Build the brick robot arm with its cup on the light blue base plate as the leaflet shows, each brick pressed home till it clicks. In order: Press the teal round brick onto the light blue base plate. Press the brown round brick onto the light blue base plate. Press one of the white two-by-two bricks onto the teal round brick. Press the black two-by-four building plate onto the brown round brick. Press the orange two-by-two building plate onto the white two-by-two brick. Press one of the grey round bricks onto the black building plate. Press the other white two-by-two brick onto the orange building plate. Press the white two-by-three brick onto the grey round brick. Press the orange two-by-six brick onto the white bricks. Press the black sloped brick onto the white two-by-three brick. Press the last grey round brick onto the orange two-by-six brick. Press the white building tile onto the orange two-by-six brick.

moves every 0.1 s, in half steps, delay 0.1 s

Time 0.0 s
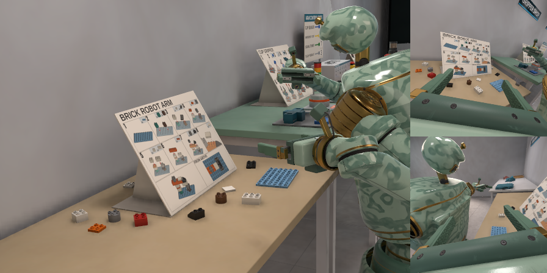C514 R575553629489506401401491510110e644583698 L541571497450508587587500550110e627604463

hold
R488500503
R467500511502502500500
R440500520506512499500
R415502527512524497500
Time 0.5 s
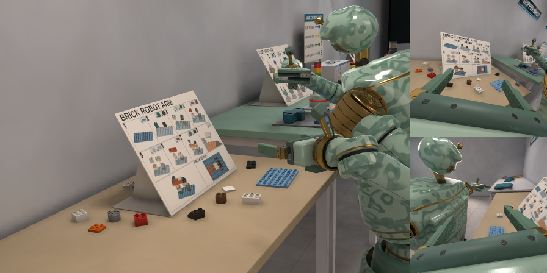C514 R568553631486508401401491513110e638583697 L540571497450508587587499550110e627604463

R404506530521534494500
R404508532525542491500
R412510531525548489500
R420510530526550487500
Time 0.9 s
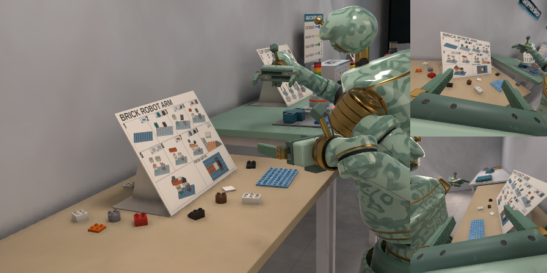C514 R549555637462525411408494538110e631578698 L540571497450508586587500550110e627604463

R431510529524550484500
R435508529522550482500
R439508530520550480500
R441508528520550480500
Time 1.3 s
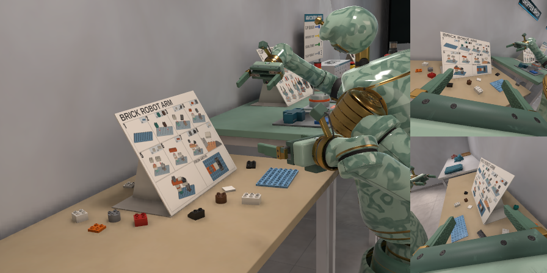C514 R534557643439545434425496566110e627569699 L540571497450508586587500550110e627604463

R445510528518550478500
R447510529517550476500
R447508531513550475500
R445508530513550475500
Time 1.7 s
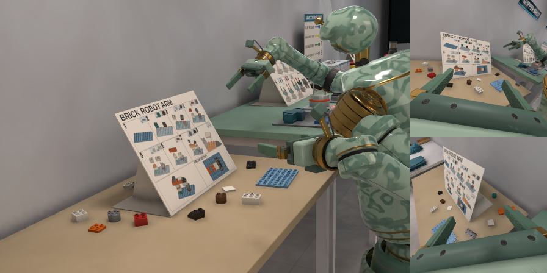C514 R523559649431562463452498588110e618560697 L540571497450508586587500550110e627604463

R445510530509550473500
R441510530507550473500
R432510531505546474500
R426508531502540476500
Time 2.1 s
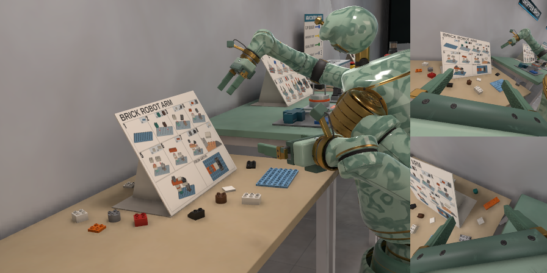C514 R510562655437577489484500599110e603550690 L540571497450508586587500550110e627604463

R435508527502528482500
R452504519501516492500
R473502511
R489500505
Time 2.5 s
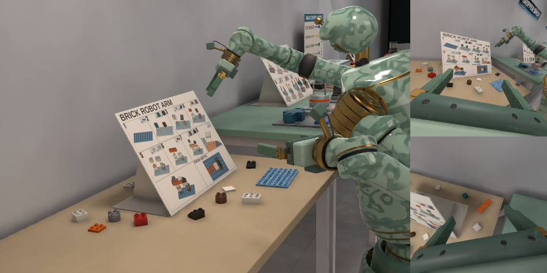C514 R499563659443582498497501600110e594546683 L540571497450508586587499550110e627604463

hold
hold
R504498498
R521494496
R545486491500496500500
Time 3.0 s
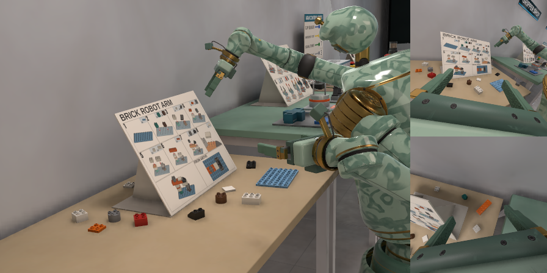C514 R499563659443582498498500600110e594546684 L540571497450508587587499550110e627604463

R572474483500490500500
R593462477500484500500
R605452473500476500500
R612446469500470498500
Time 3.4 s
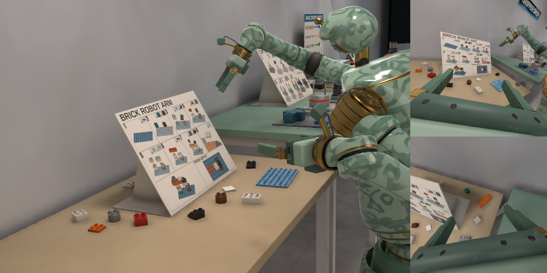C514 R515557656442581494489500599110e606544691 L540571497451508587587499550110e627604463

R612450469500470498500
R603462473500476498500
R583478478498484498500
R556492486498492498500
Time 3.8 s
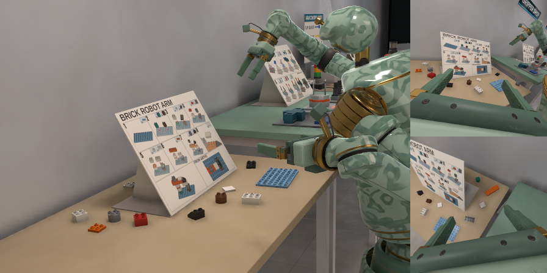C514 R537548650444581484471499596110e619542695 L540571497451508587587500550110e627604463

R527500493
R510500497500498498500
hold
hold
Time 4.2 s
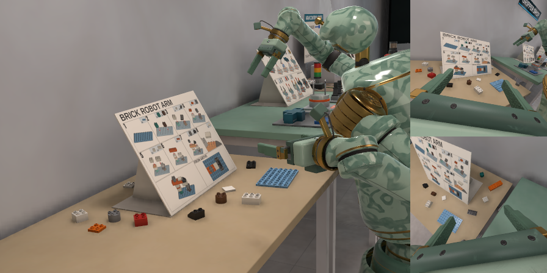C514 R542548649445582482469500595110e621542696 L540571497450508587587499550110e627604463

hold
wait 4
R500498498 B502503503
B506510512
R498498498 B512520523
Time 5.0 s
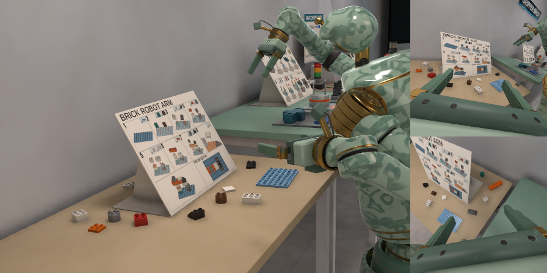C514 R541547648445582482468500595110e617542694 L540571496450508586586500550110e627604462

B517529534
B521536541
B522539544
B522538543
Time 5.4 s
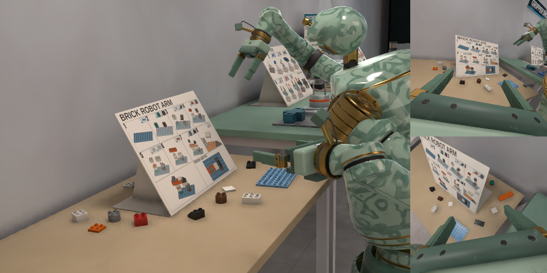C514 R519547628448582476458500591110e588542681 L534571477441508581581500559110e624604451

L502498498 B519532537
B515525528
B508514516
hold
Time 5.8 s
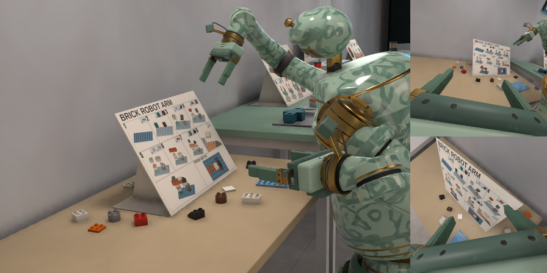C514 R500548607450582471450500586110e567542669 L530571458434508575575499566110e622604443

hold
hold
hold
hold
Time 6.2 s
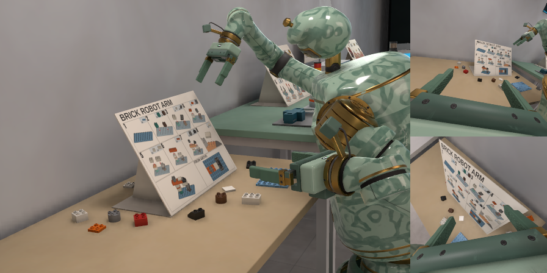C514 R500547606450582471449500586110e567542669 L530571458433508574574499567110e622604443

hold
hold
hold
R504506521
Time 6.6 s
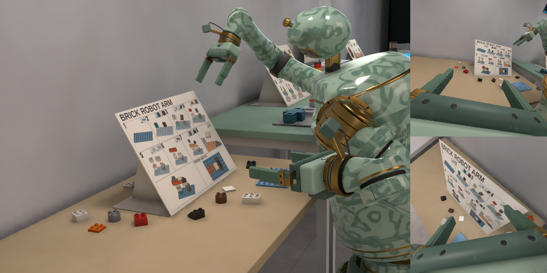C514 R500547606450582471449500586110e567542669 L530571458433508574574499567110e622604443

R507516547
R512526576500498500500
R514534596500496500460
R512538602500496502460
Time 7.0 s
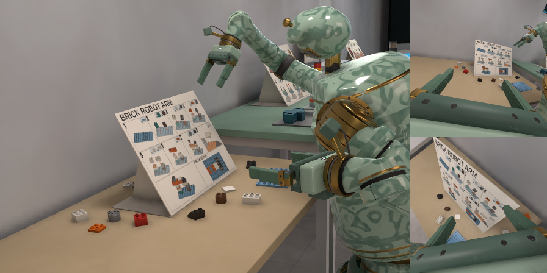C514 R501551618450582470449500586104e577547674 L530571458434508574574499567110e622604443

R505542603500498502465
R494550598498498502500
R482556593498498502500
R469566583498496504500
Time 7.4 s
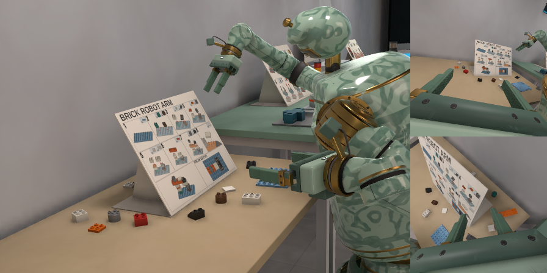C514 R501561639450580468446500584054e588555678 L530571458433508574574500567110e622604443

R459570570500496504500
R446576555500496504500
R434580537498498504500
R426582514498498504500
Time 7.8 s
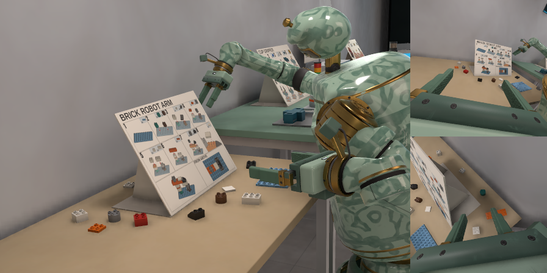C514 R491577653449579465444500583054e586560678 L530571458433508574574500567110e622604443

R422580494
R422574474500498502500
R424572456
R430566442
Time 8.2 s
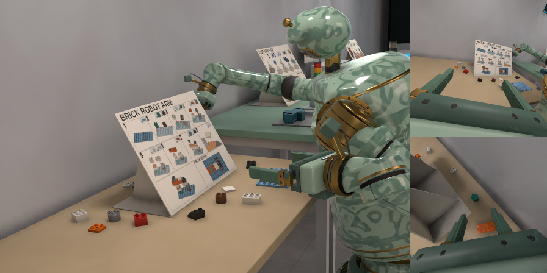C514 R475594651449578463442501582054e573567674 L530571458433508574574500567110e622604443

R432562435502502500500
R443556434
R454552439502504500500
R472542457e472512481
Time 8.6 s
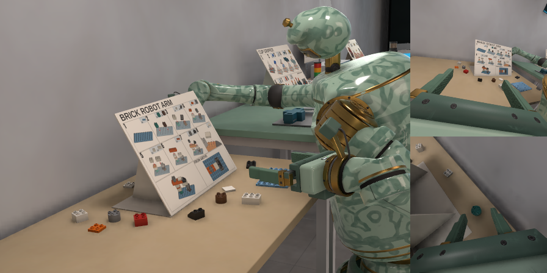C514 R463607639449578464443500582054e561572667 L530571458433508574574499567110e622604443

R486532476500502500500e485508488
R497516492
hold
hold
